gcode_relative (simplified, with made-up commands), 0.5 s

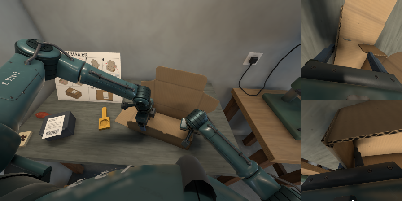R 477 -94 29, 37 -13 -92, 12 99 -9, 15. L 458 136 71, 22 0 -98, 97 -4 22, 97. Base. Head 15 46. Camera 104 20 588, 67 18 -72, 26 -96 0

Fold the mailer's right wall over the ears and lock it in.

T1 G91 G1 X-0.2 Y0.3 Z-13.9 A0.1 B0.1 C0.0 S12.2
T2 G91 G1 X0.0 Y0.0 Z0.0 A0.0 B0.0 C0.0 S95.5
